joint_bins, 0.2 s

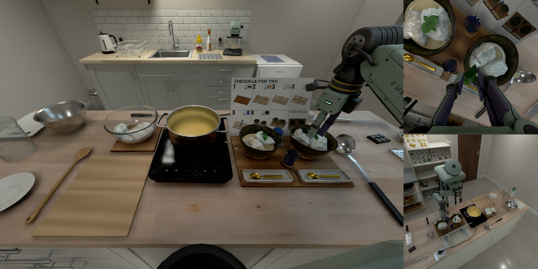R joints 88 110 -72 83 -74 106 -30, 618 -374 154, 5 -5 -100, 50 -86 7, 27. Torso joints 617. Base. Head 0 40. Camera 241 0 457, 77 0 -64, 0 -100 0

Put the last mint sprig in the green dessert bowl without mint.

122 128 123 105 121 129 109 49 128 128 128 128 128 128
